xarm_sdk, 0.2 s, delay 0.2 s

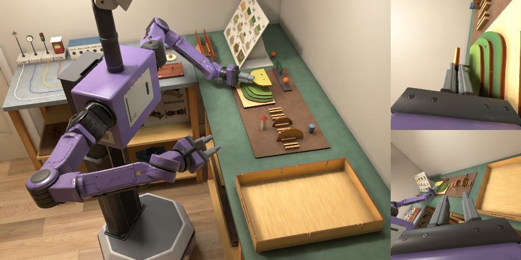R 504 -215 1215, 32 90 -30, 81 -42 -40, 30. L 420 539 937, 100 -4 0, 0 1 -100, 7. Base. Camera 832 -1015 2053, -32 67 -67, 92 38 -6
right.set_servo_cartesian([504.3, -214.6, 1214.9, -127.3, -59.8, 13.9])
right.set_gripper_position(267)
left.set_servo_cartesian([419.9, 538.7, 937.4, -90.0, 0.4, -92.4])
left.set_gripper_position(68)
base.move(0.0, 0.0, 0.0)

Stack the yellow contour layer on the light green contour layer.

right.set_servo_cartesian([504.4, -214.8, 1214.8, -127.3, -59.8, 13.8])
left.set_servo_cartesian([419.8, 538.3, 928.6, -90.0, 0.4, -92.4])
left.set_gripper_position(3)
